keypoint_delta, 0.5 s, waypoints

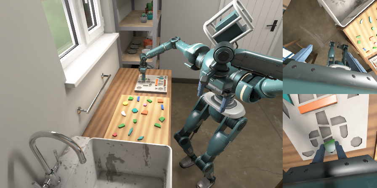R 3 813 1398, 1 100 0, -17 0 -99, 34. L 271 436 551, 0 100 0, -44 0 90, 110. Base. Camera 887, -2 58 81, 100 3 0

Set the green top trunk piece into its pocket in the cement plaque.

R498508505494500469506500535 L500500500 B501500500
